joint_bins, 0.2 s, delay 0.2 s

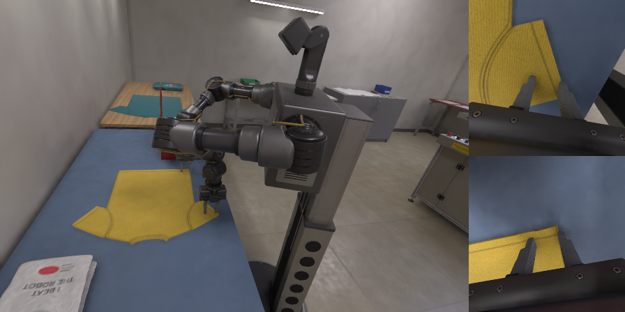R joints 87 31 -124 92 -54 -4 -140, 513 -280 14, 0 0 -100, -94 -35 0, 37. L joints 84 -9 -125 111 -60 -18 -42, 317 12 15, 0 0 -100, -94 -35 0, 37. Torso joints 789. Base. Camera 213 811 714, 4 -89 -46, -99 -11 12

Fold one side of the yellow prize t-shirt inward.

128 128 128 128 129 127 128 73 128 129 128 128 128 128 127 73 128 128 128 128
